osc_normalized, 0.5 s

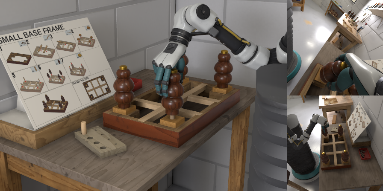R 392 -217 159, 0 0 -100, 42 91 0, 59, tips 15 10 124, 24 85 125, 6 83 125, -10 43 56, -22 42 51. Base. Camera 179 951 566, 23 -91 -34, -97 -24 -1

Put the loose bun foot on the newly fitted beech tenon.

[0.000, 0.001, -0.076, 0.000, 0.000, 0.000, 0.08, 0.000, 0.000, 0.000, 0.000, 0.000, 0.000, 0.000, 0.000, 0.000, 0.000, 0.000, 0.000, 0.000, 0.000, 0.000, 0.000, 0.000, 0.000]
